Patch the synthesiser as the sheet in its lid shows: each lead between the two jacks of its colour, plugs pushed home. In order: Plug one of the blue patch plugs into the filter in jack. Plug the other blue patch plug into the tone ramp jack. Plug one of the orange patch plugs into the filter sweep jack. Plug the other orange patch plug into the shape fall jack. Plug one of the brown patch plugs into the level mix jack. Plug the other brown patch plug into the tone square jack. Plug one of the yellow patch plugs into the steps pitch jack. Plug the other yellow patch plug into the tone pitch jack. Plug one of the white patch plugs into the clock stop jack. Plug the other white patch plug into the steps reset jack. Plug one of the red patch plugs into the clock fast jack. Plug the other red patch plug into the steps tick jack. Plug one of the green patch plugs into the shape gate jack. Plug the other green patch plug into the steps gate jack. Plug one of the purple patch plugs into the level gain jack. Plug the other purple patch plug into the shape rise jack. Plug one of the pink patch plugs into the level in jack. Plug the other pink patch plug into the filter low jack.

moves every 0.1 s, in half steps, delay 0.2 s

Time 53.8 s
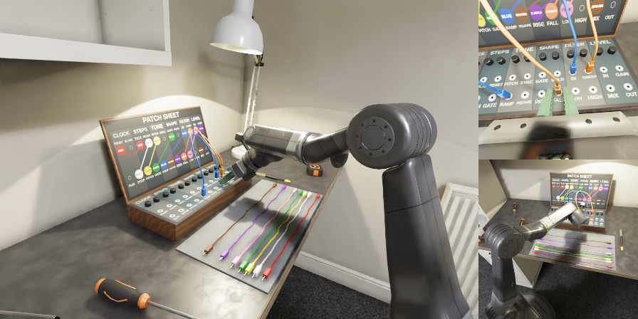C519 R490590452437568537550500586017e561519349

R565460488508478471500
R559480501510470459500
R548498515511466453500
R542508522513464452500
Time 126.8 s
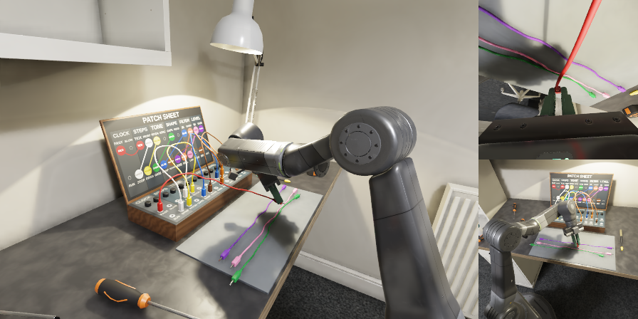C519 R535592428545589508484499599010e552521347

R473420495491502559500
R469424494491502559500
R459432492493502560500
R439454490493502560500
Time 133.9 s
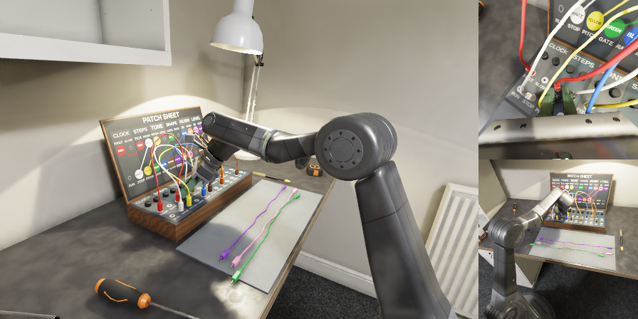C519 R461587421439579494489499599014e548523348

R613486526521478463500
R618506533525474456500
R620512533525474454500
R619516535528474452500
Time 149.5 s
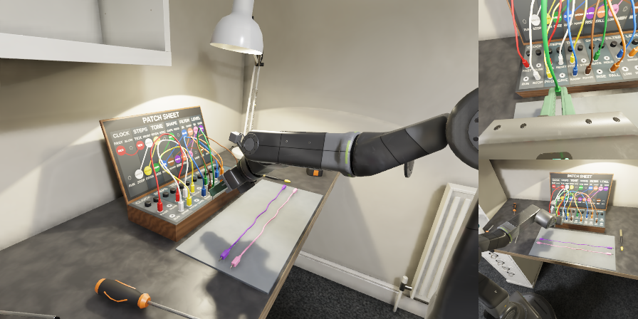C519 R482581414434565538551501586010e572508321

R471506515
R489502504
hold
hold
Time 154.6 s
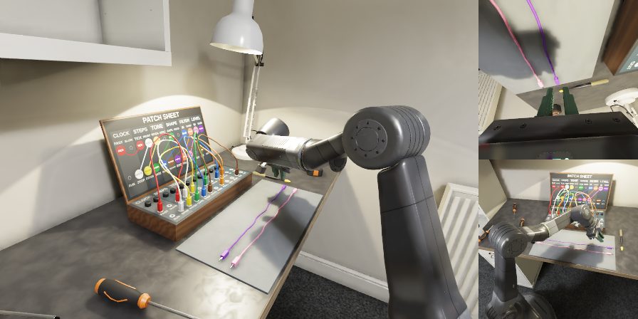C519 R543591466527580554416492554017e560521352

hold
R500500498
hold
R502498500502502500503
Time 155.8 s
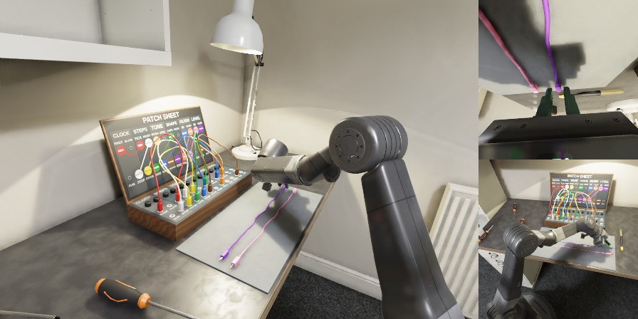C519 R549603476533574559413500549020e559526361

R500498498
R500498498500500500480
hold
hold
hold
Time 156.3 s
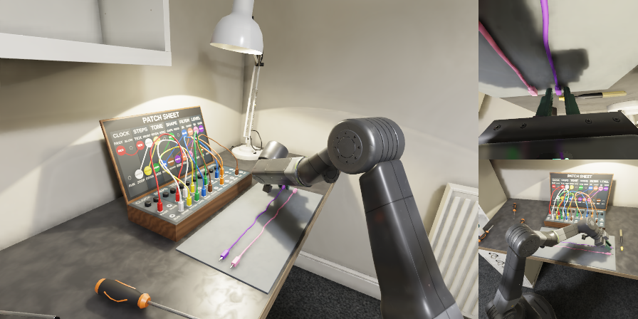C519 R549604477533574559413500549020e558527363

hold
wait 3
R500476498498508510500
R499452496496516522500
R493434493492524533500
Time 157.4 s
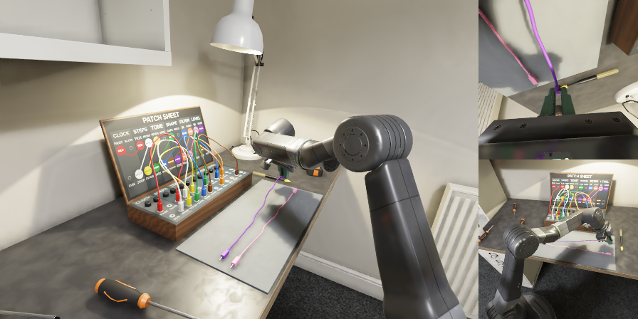C519 R547591476522585548427482566010e560526361

R469490494487534548500
R466494495489534549500
R466494495489536549500
R464494495487536548500
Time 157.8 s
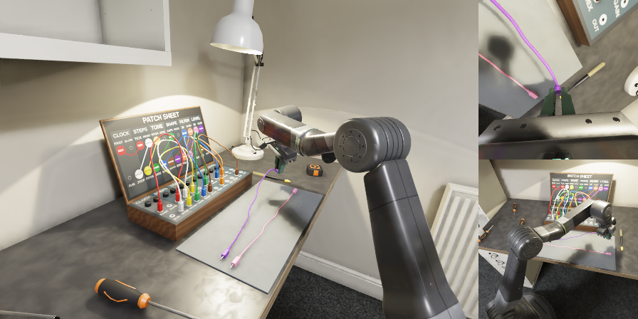C519 R541587475501593536456468584010e562527364

R464494497487534548500
R465492499489534549500
R466490497489534549500
R464490497489534549500
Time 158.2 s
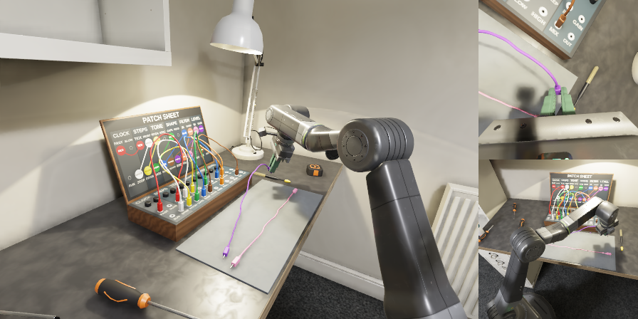C519 R533586475476592530492467594010e565528366

R465490499486534550500
R465488499486534550500
R465488503487534548500
R446490514490532543500
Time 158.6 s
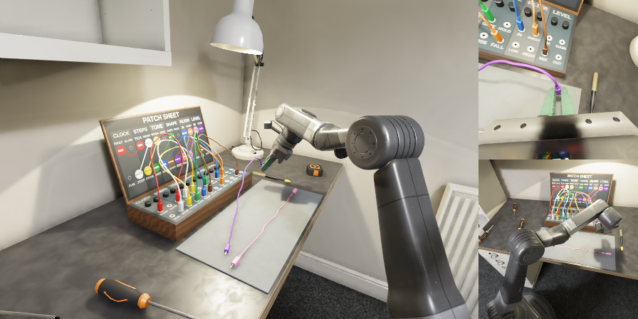C519 R526585475452582531526480594010e568526365

R423494530491528537500
R406502545495516524500
R404506553
R420506544
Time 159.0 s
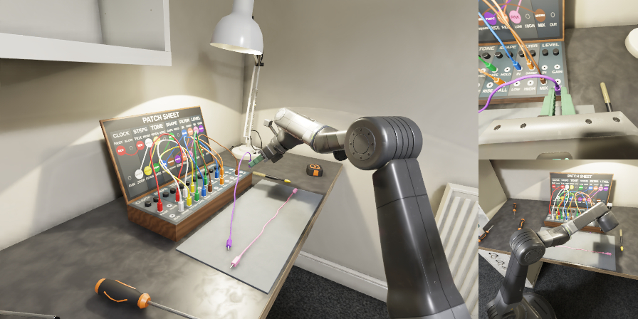C519 R512583480437568537550499587010e568527366

R443502530
R473498515
R491498504
hold
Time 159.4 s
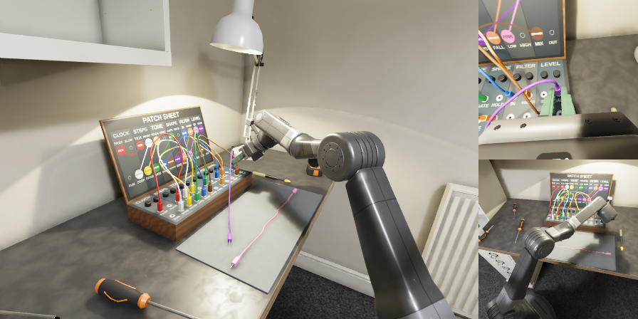C519 R497585488436567538550499587010e559537375

hold
R500506498498500500500
R500514498
R498518498498500500500
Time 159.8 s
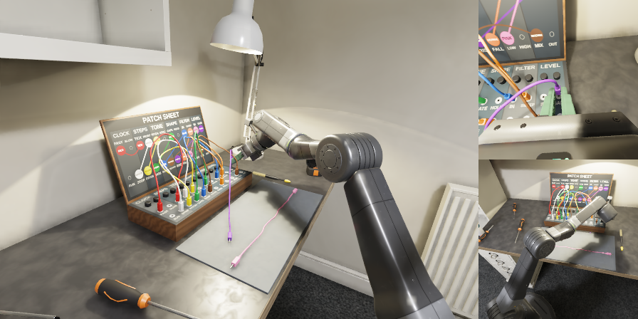C519 R497585489436567538550499587010e558538376

R498516498
R500510498
hold
hold
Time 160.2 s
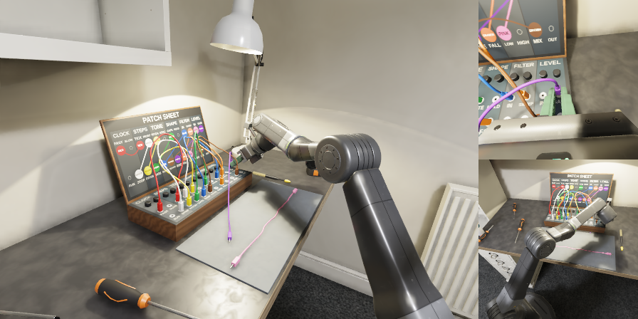C519 R497588489436567537550500587010e558539376

R500516500498500498500
R498528500497500495500
R498532500497500495500
R498534500497500495500
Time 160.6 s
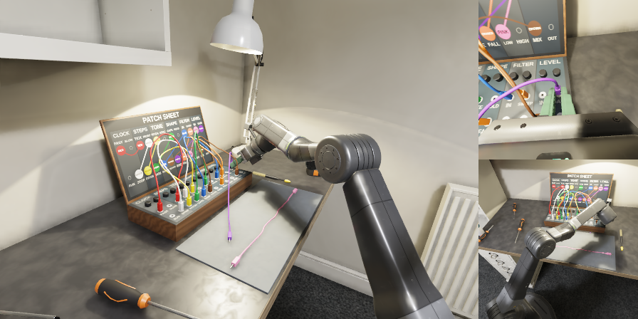C519 R497589489436567537550500587010e558539377

R498530500497500495500
hold
hold
R498514498496500497500
R500504498498500498510
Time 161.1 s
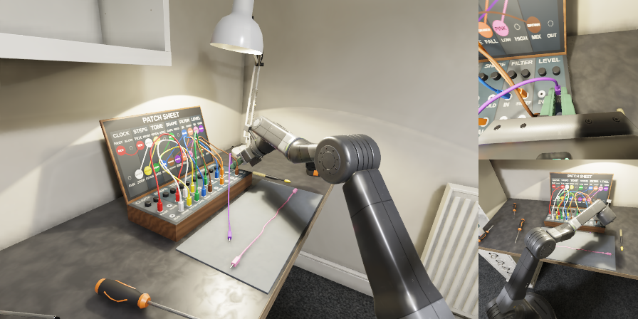C519 R497590489436567537550500587010e557539377

R500500498498500498507
hold
hold
R503494494
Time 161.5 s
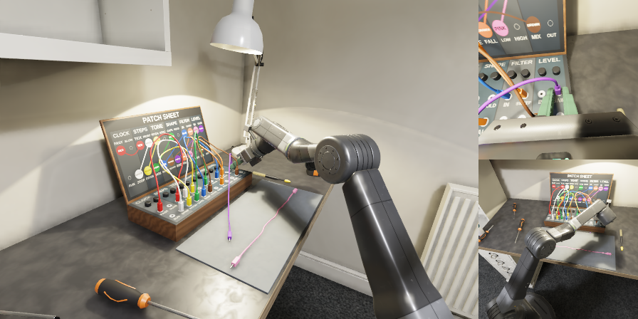C519 R497591489436568537550500586020e558539377

R517478487
R535460476
R555440458496504499500
R560436440487510495500
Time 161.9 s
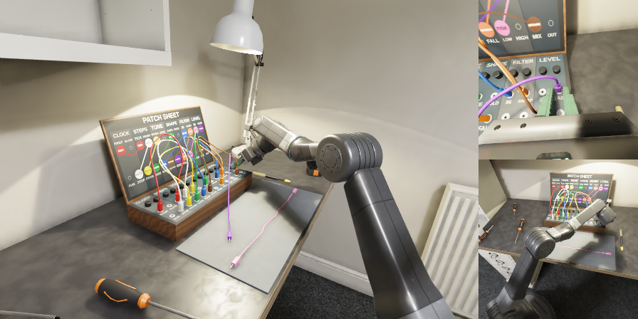C519 R499588487437568537550500586017e558538376

R541458424473520491500
R512490415460530486500
R495508411452534483500
R493510409451536480500
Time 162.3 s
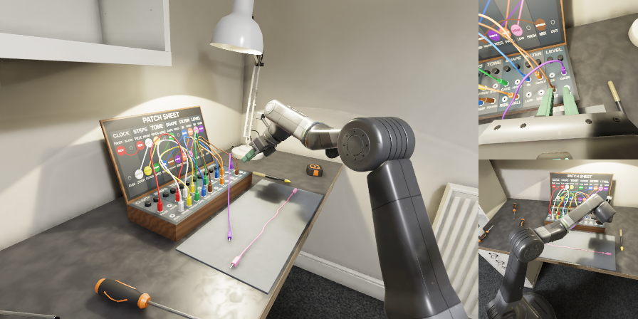C519 R509578474443575533559509580017e564527365

R493510409453536481500
R491510409452536483500
R491510409450536482500
R491508409450536482500
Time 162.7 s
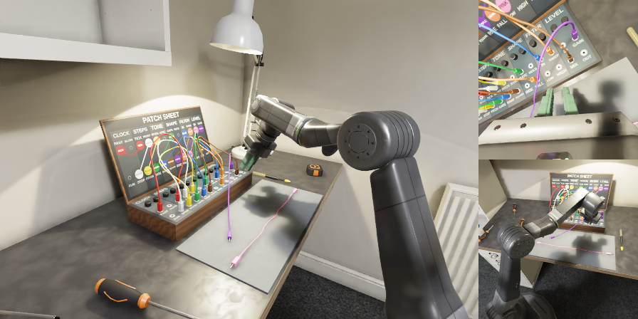C519 R508580455461591517580524556017e561523358

R490508406450534482500
R490506406452534483500
R490506406452536483500
R490506406450536482500
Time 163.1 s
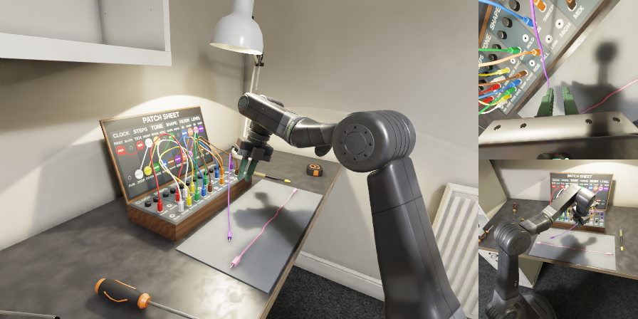C519 R506582436474596492593527524017e557523355

R487510408450536484500
R486516414450534484500
R490536425452534485500
R491558439456532483500
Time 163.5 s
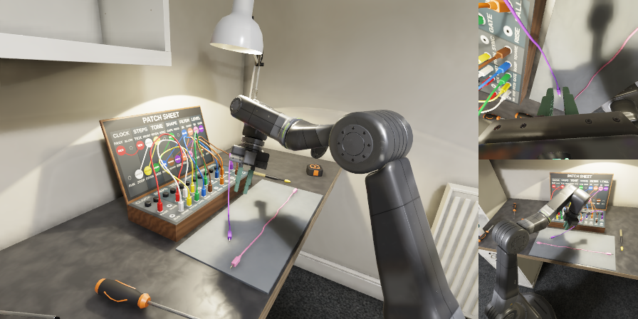C519 R503584417480592465598518490017e555523353

R495562462468524488500
R498554481479514494500
R499532494488508498500
R500510498
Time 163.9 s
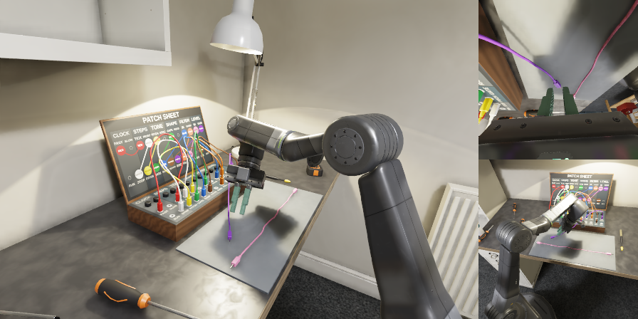C519 R502595406480581445595502468017e553525356

hold
hold
R494500491502488500507
R487500481502478500500
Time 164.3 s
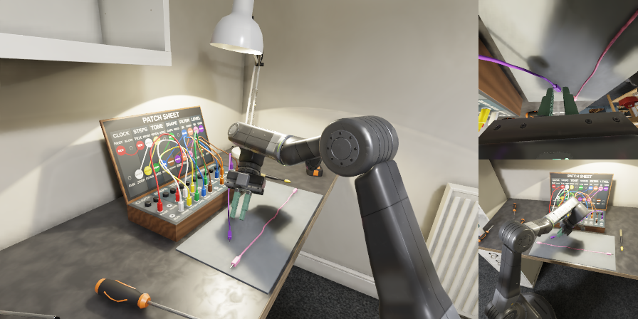C519 R502598406479579443594500466017e553526358

R482500476500472500500
R484502477500472498500
R488512475500476498500
R491522474500484500500
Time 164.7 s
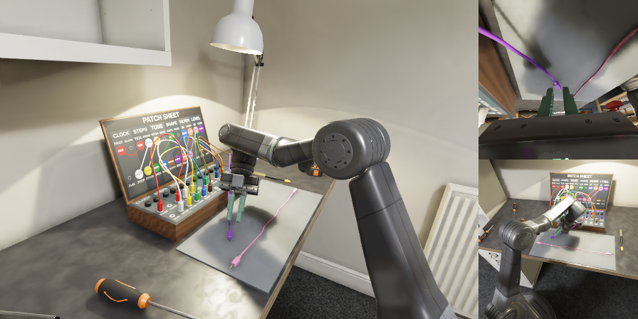C519 R499598402488580441598500481017e549527357

R496528477
R498526479
R500516488
hold
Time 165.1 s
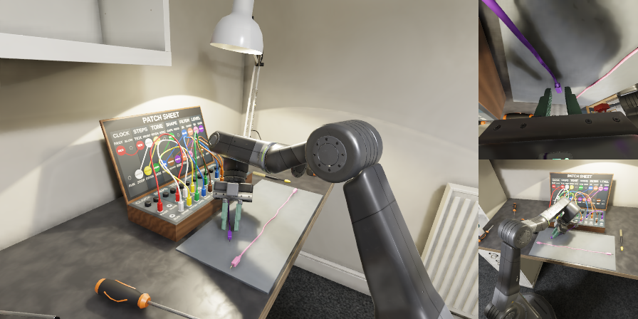C519 R497603398495580440600500490024e546528356

hold
R500498498500500500476
hold
hold
hold
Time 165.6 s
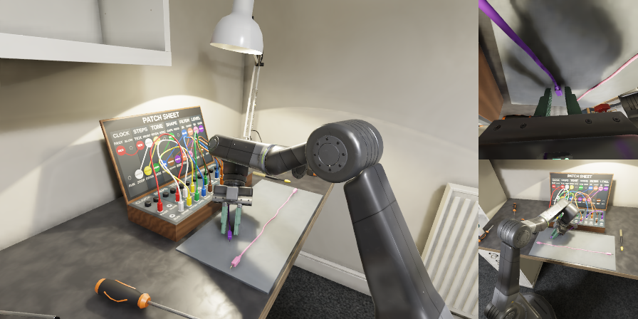C519 R497604397495580440600500490024e546528355

hold
hold
hold
hold
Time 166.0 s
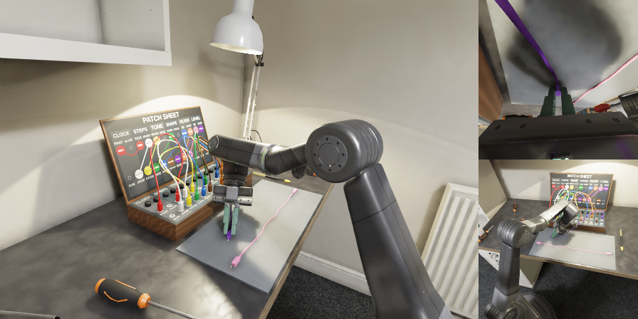C519 R497604397495580440600500490010e546528355

hold
R501486504511494506500
R500470510522486510500
R499452514535478517500
R499442518544474523500
R498432520548470526500
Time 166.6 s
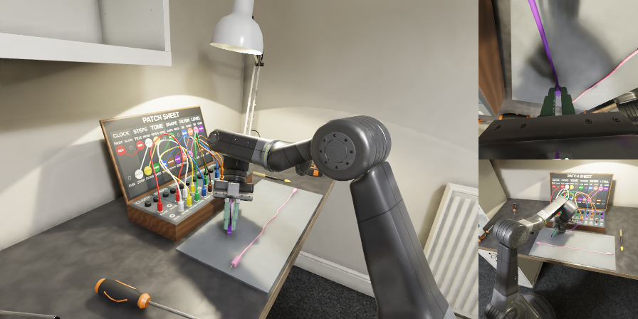C519 R497600398494586449600506497010e547526353

R497430524550470524500
R495430524550470524500
R495428524550470526500
R496426522550470526500
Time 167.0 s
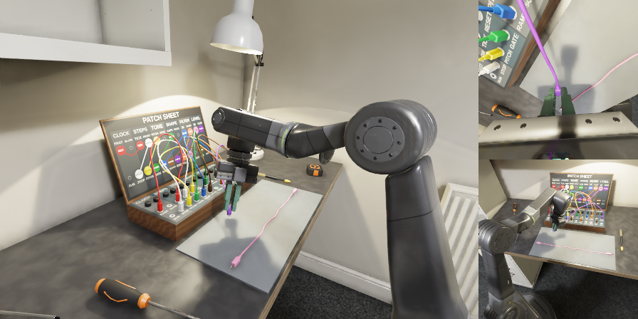C519 R496587403485597479595520524010e555517340

R495428524550470526500
R496438530548470526500
R499454538548470526500
R502484555550470526500
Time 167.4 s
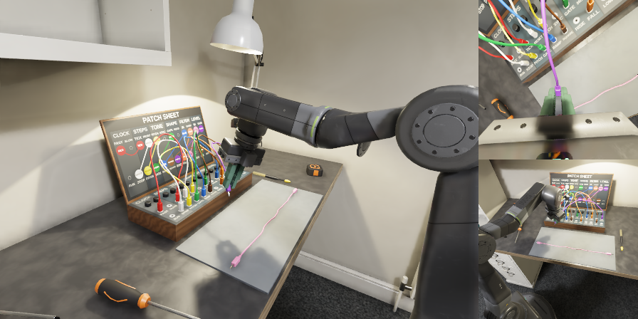C519 R495572408468594509582523552010e565511328

R504514574550470526500
R505548591548470526500
R503564600548472526500
R485566601541478520500
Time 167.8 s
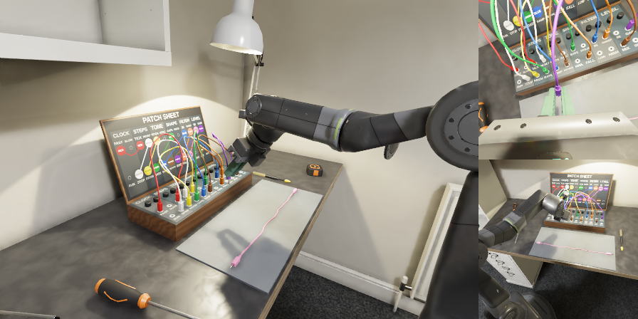C519 R495570421447579530564514576010e572509324

R462554592530484516500
R448536567517492509500
R452518540
R468506516
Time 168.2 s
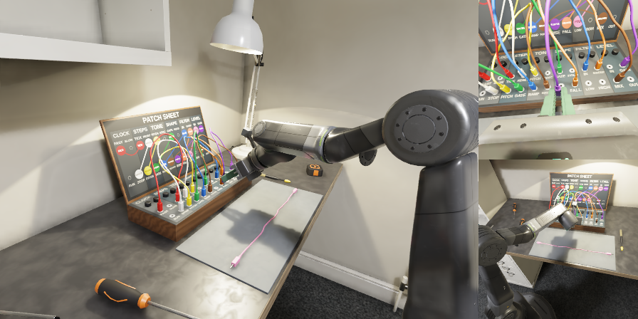C519 R490583442432561540550500586010e567513337

hold
hold
hold
R502506498498498500500
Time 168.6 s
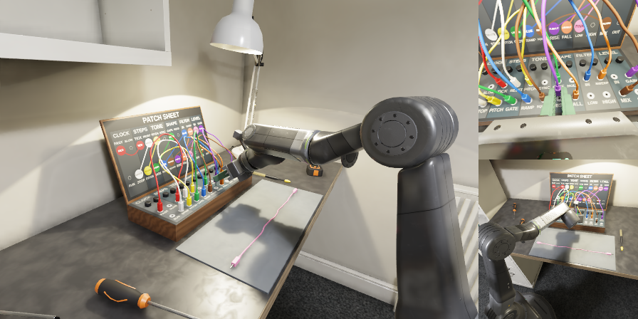C519 R484584445431560540550499586010e563516342

R502512498
R502516498
R500516498
R500510498
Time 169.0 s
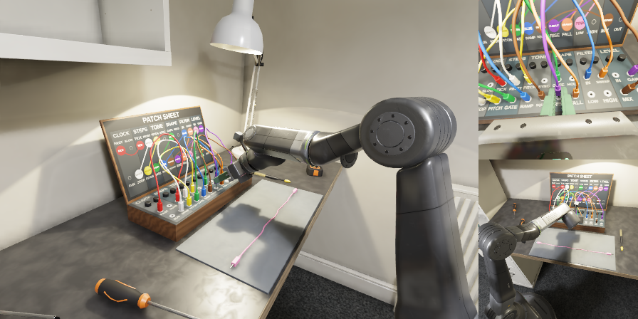C519 R484586445431561539549500587010e562516343

hold
hold
R500516498497500495500
R500528498495500495500
R498530498495500495500
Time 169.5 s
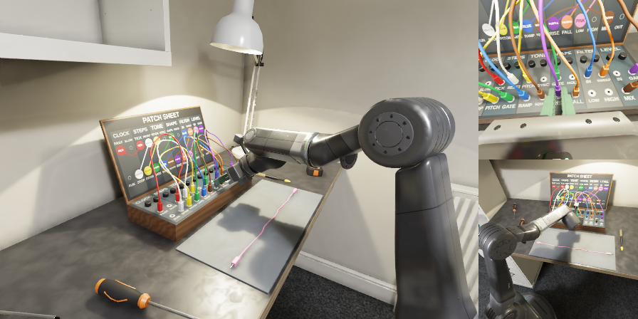C519 R484588445431560540550500587010e562516344

R498534500495500493500
R498530500
hold
hold
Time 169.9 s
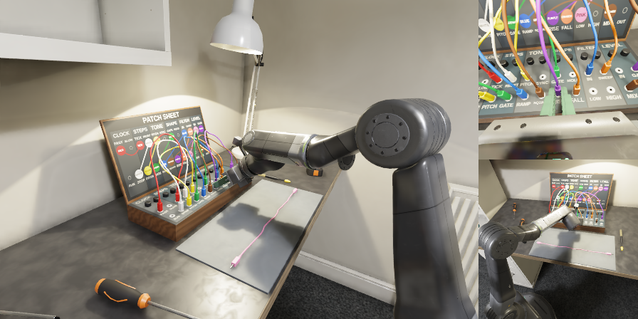C519 R484590445432562539550500587010e561517345

R500514498497500495500
R500502498498500498510
R500500498498498498507
hold
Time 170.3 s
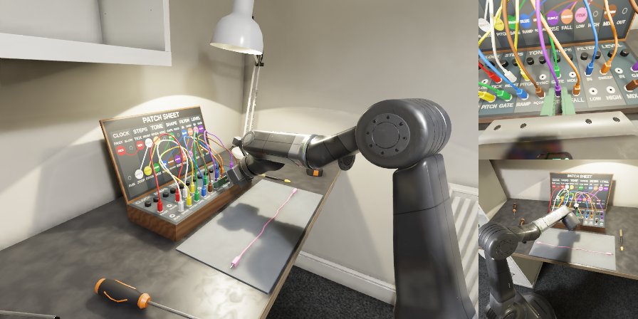C519 R484590445432562540550500587010e561517344

hold
R505494497
R523480486
R543464476500500498500
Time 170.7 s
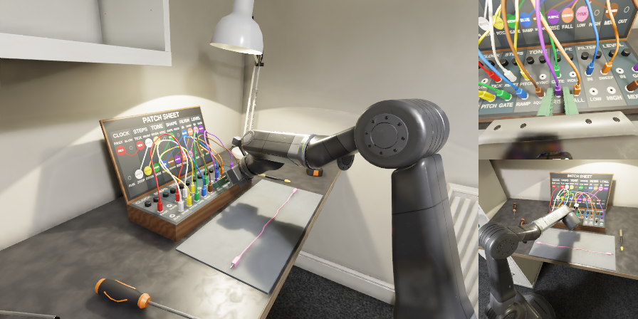C519 R484590445432562538549500587017e561517344

R566456476505490485500
R580464487508480469500
R581482501511472455500
R571500512512468449500
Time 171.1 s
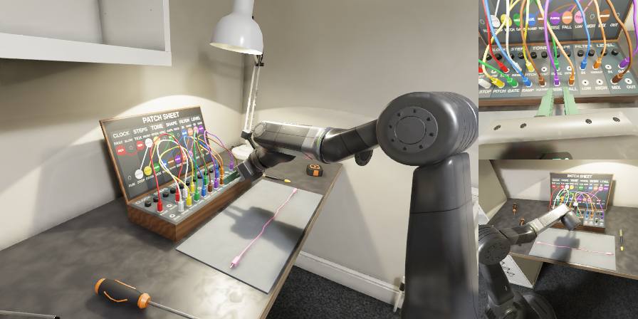C519 R495583441435566537545494589017e567513339

R568508519515466446500
R567508521515466446500
R568504519515466446500
R568504519515466446500
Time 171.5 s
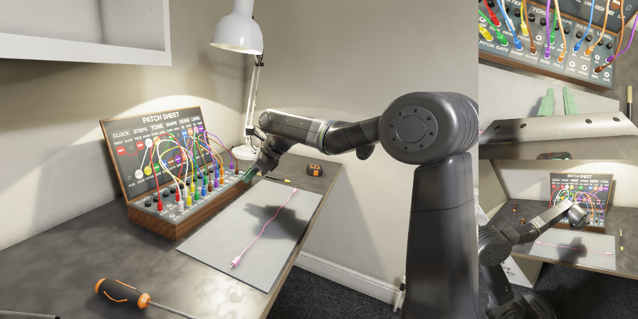C519 R510583444455584531517474595017e568514340

R567504521515466446500
R569502524515466446500
R569500522515466446500
R569500522515466446500
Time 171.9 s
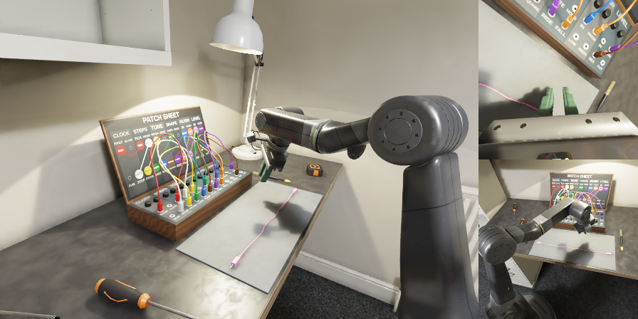C519 R525584449482593532480464591017e566515343

R567500523515466446500
R566500525514466448500
R564504525514468448500
R563508524514468448500
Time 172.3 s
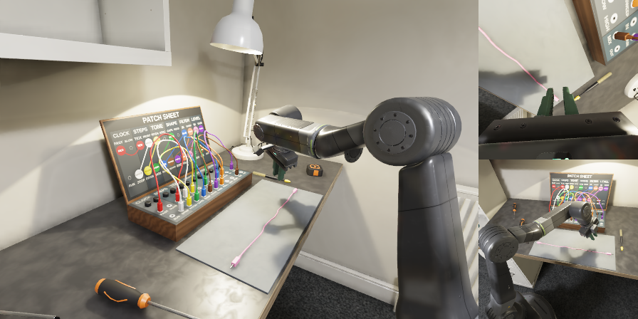C519 R539584454509591541445470578017e565516345

R553530520514468448500
R544550517513468452500
R525560509512474461500
R512554502509484475500
